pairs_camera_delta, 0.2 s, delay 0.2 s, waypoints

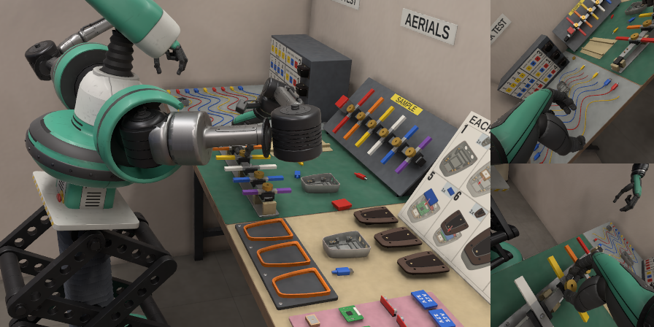R -5 -33 1482, -4 91 42, -64 -35 69, 15, tips 14 33 124, 23 61 124, 6 65 125, -11 43 56, -22 42 51. L -255 -313 1822, -4 90 43, -100 -1 -6, 50, tips 15 -14 125, 24 -79 125, 7 -80 125, -10 -40 66, -21 -39 59. Base. Camera 670, 4 -91 -42

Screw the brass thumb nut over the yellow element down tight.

R: position x=+2 y=-1 z=+2 rotation rx=-0.3 ry=+10.9 rz=+4.7 grip=-14 thumb thumb_x=+8 thumb_y=+30 thumb_z=-13 index index_x=-2 index_y=-12 index_z=-5 middle middle_x=-1 middle_y=-17 middle_z=-7 ring ring_x=+0 ring_y=+0 ring_z=+0 little little_x=+1 little_y=-1 little_z=+1 | L: position x=+1 y=+0 z=+1 grip=-1 thumb thumb_x=+0 thumb_y=+1 thumb_z=+0 index index_x=+1 index_y=+0 index_z=+0 middle middle_x=+0 middle_y=+0 middle_z=+0 ring ring_x=+0 ring_y=+0 ring_z=+0 little little_x=+0 little_y=+0 little_z=+0 | base forward=+0 left=+0 turn_left=+0.0
